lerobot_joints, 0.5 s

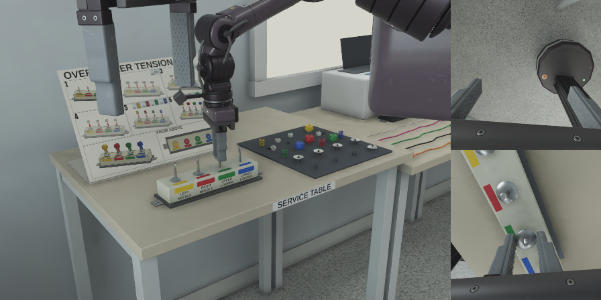R joints 93 32 -113 91 -69 2 107, 499 -156 931, 0 0 -100, 67 -74 0, 26. L joints 28 138 -11 131 -77 46 120, 286 394 1220, 0 0 -100, 0 -100 0, 110. Torso joints 810. Base. Camera 37 742 1308, 42 -84 -34, -90 -43 -3
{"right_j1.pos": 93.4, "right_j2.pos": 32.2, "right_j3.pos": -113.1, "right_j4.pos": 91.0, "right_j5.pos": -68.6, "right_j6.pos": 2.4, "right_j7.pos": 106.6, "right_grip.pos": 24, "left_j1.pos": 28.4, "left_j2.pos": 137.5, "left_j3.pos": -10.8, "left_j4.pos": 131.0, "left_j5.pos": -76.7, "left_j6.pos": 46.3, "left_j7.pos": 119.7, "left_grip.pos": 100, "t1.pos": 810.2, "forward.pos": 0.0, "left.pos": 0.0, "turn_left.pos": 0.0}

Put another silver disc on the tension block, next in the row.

{"right_j1.pos": 92.8, "right_j2.pos": 31.9, "right_j3.pos": -113.2, "right_j4.pos": 90.4, "right_j5.pos": -68.1, "right_j6.pos": 2.1, "right_j7.pos": 106.4, "right_grip.pos": 0, "left_j1.pos": 28.3, "left_j2.pos": 137.5, "left_j3.pos": -10.8, "left_j4.pos": 130.9, "left_j5.pos": -76.7, "left_j6.pos": 46.3, "left_j7.pos": 119.7, "left_grip.pos": 100, "t1.pos": 810.2, "forward.pos": 0.0, "left.pos": -0.3, "turn_left.pos": 0.0}
